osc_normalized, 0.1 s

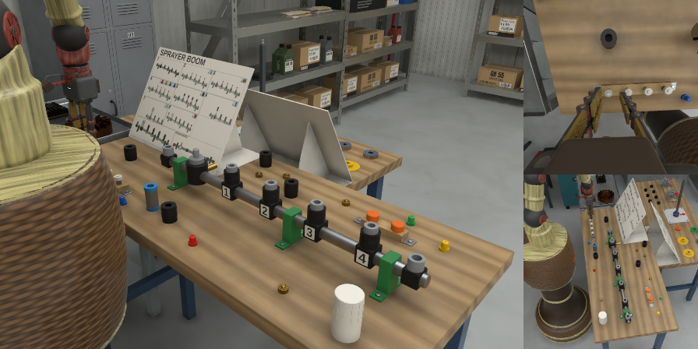R 262 434 87, 0 -1 -100, 21 -98 1, 36. Base. Camera -4 -799 558, 50 75 -43, 83 -55 0

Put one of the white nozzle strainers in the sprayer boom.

[-0.009, 0.008, -0.021, 0.000, 0.000, 0.000, 0.45, 0.000, 0.000, 0.000]
